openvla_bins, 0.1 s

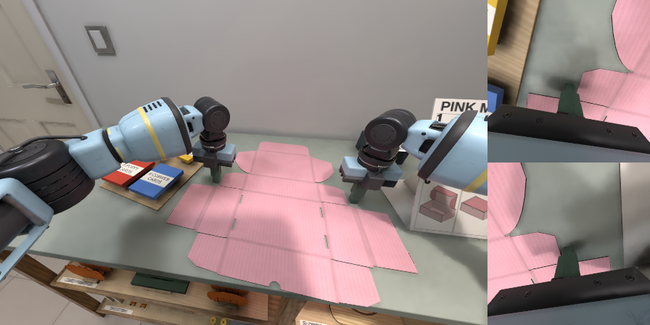R 304 99 483, 3 80 60, 98 10 -19, 0. L -85 50 548, -3 79 61, 98 15 -14, 0. Base. Camera 381, 0 -80 -60

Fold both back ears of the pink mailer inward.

125 127 128 128 128 128 1 131 128 127 128 128 128 0 128 128 128
